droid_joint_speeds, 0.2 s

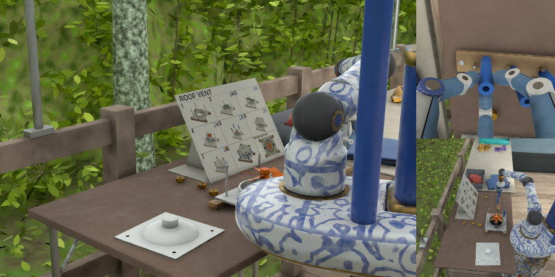R joints -65 -75 -120 57 -60 75 -106, 51 -616 96, -1 -1 -100, 77 64 -1, 20, tips 0 -17 147, 16 10 147, -15 9 147. Torso joints 579. Base. Camera -105 1331 665, 29 -92 -27, -95 -30 0

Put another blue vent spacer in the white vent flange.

[0.00, 0.00, 0.00, 0.00, 0.00, 0.00, 0.00, 0.99, 0.000, 0.014, 0.000, -0.011, -0.008, 0.000, 0.012, -0.008, 0.000, 0.000, 0.000, 0.000, 0.00]
